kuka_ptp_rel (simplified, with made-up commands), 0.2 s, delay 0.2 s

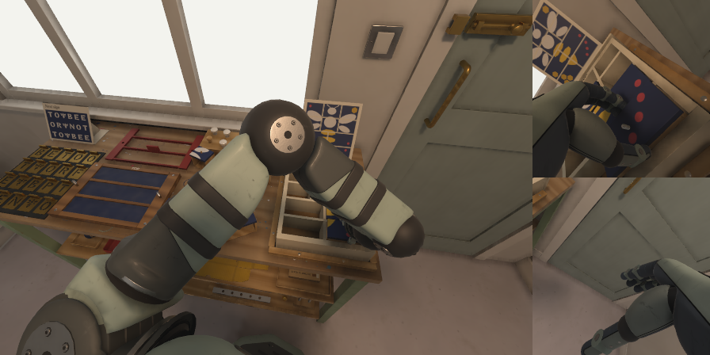R joints 153 -12 -60 124 -57 -9 -17, 430 -358 261, 0 0 -100, 100 0 0, 81, tips 13 -10 103, 18 89 104, 3 90 105, -11 90 102. L joints 119 -14 58 96 70 7 34, 477 -39 93, 0 0 -100, -96 -28 0, 49, tips 13 -8 104, 20 -70 106, 5 -70 105, -8 -36 47. Torso joints 700. Base. Head 26 49. Camera 125 32 630, 59 29 -75, 44 -90 0

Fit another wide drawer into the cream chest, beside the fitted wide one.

L: PTP_REL {A1 -0.11, A2 -0.15, A3 -0.09, A4 -0.29, A5 -0.08, A6 -0.03, A7 -0.11}
L: GRIP(34.5)
L: SET_thumb({thumb_x -0.4, thumb_y 9.4, thumb_z 2.0})
L: SET_index({index_x 0.4, index_y -4.9, index_z 0.3})
L: SET_middle({middle_x 0.3, middle_y -4.9, middle_z 1.4})
